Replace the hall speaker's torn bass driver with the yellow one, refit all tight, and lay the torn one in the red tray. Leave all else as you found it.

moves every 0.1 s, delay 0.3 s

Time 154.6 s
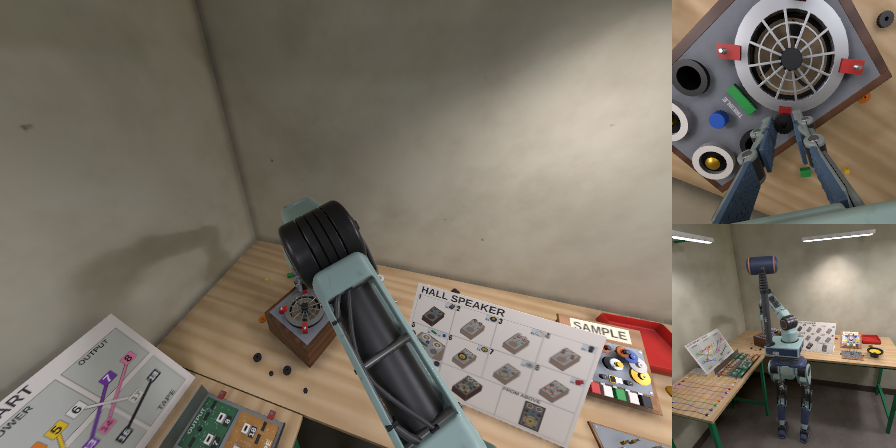C534 R476652383500600500415500448023e501544308 E517535

R500500500501446500500
R500500500501446500500
R500500500500446500500
R500500500500446500500
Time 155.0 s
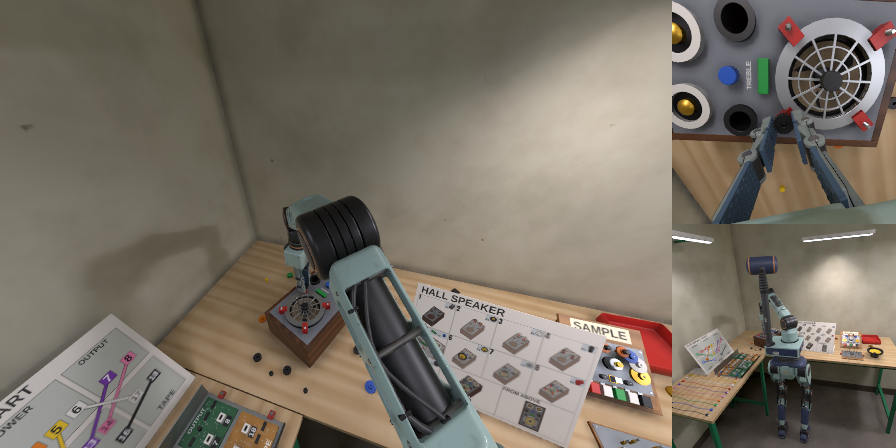C534 R476652383500600499475499403023e506543311 E517535

R500500500501447500500
R500500500500447500500
R500500500500446500500
R500500500500446500500e516502508
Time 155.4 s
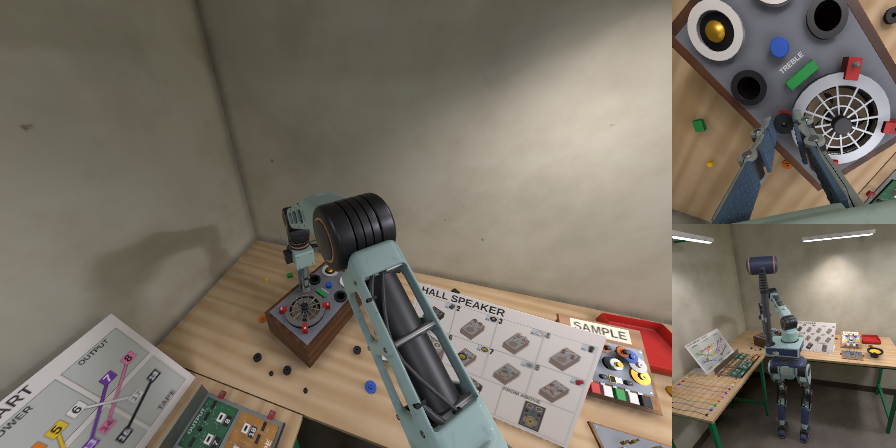C534 R476652383500600500554500416023e511542313 E517535

R500500500500446500500
R500500501500447500500
R500500500500446500500
R500500500500447500500
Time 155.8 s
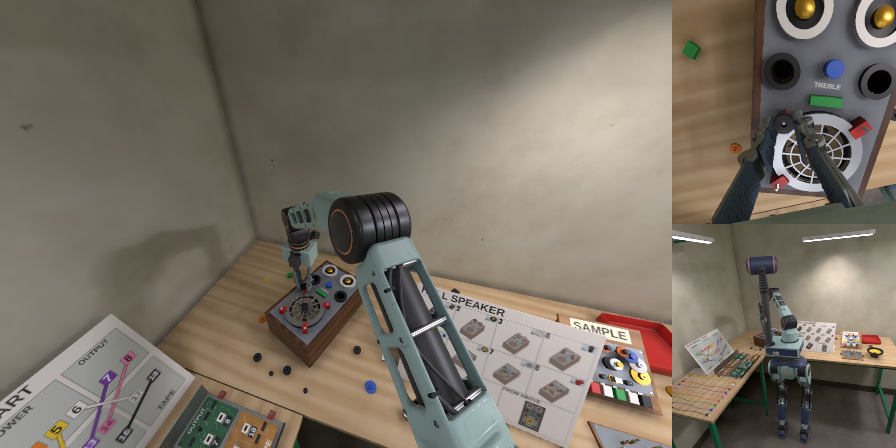C534 R476652382500600500598500481023e517542316 E517535

R500500500500447500500
R499500500500446499500
R499500500500446499500
R499501500500446500500
